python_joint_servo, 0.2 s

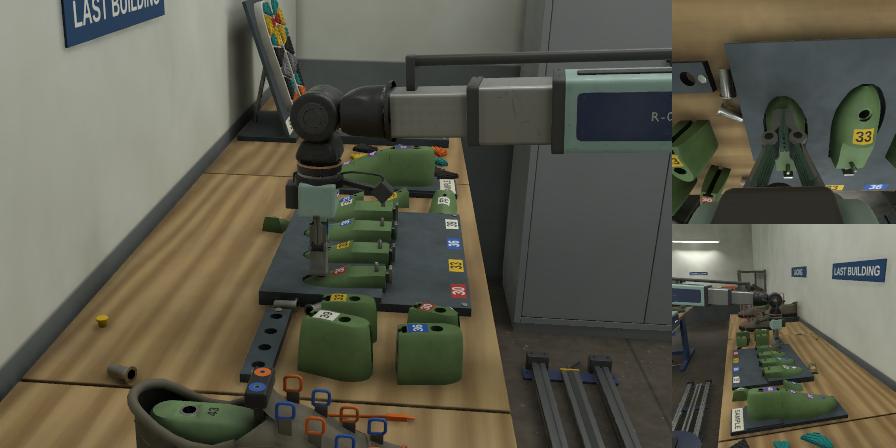R joints 9 85 86 86 0 -86 -9, 670 -95 44, 0 -1 -100, 1 -100 1, 0. Torso joints 682. Camera 547 1041 517, 8 -94 -34, -100 -9 2
arm.servo_j([0.150, 1.490, 0.086, 0.086, -0.006, -1.495, -0.155])
arm.gripper.move(0.000)
torso.move(0.682)

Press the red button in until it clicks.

arm.servo_j([0.150, 1.492, 0.086, 0.086, -0.005, -1.492, -0.154])
